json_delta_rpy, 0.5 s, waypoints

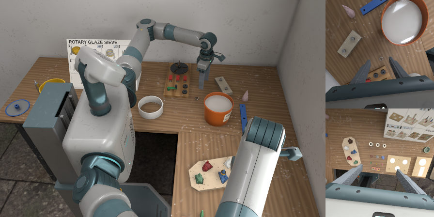R 483 -243 399, 0 0 -100, -8 -100 0, 128. L 442 527 135, 0 0 -100, -40 -92 0, 69. Base. Camera 313 -583 1096, -6 69 -72, 100 6 -3

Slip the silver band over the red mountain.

{"right": {"position": {"x": -0.1, "y": -0.2, "z": 0.0}, "rotation": {"roll": 0.0, "pitch": 0.0, "yaw": 0.4}}, "left": {"position": {"x": -0.5, "y": 0.7, "z": -8.9}, "rotation": {"roll": 0.4, "pitch": 0.0, "yaw": 0.6}}, "base": {"forward": 0.2, "left": 0.3, "turn_left": 0.0}}
